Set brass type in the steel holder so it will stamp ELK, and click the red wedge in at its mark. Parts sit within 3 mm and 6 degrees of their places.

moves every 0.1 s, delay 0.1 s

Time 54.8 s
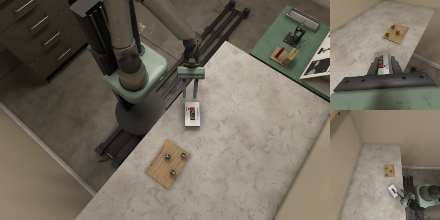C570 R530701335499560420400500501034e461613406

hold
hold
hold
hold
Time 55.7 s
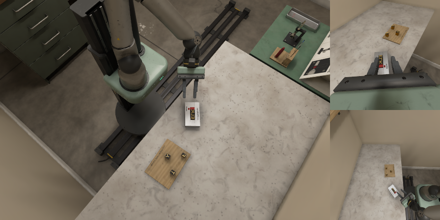C570 R530701335499560420400500501034e461613406

done
